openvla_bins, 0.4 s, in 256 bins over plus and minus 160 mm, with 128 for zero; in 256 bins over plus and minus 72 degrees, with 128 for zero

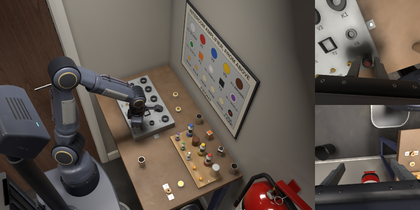R 89 432 929, 0 60 80, -41 -73 55, 110. L -85 100 1363, 0 60 80, -8 80 -60, 31. Camera 1224, 0 -60 -80

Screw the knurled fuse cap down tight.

128 128 128 128 128 128 255 128 128 128 128 128 128 44
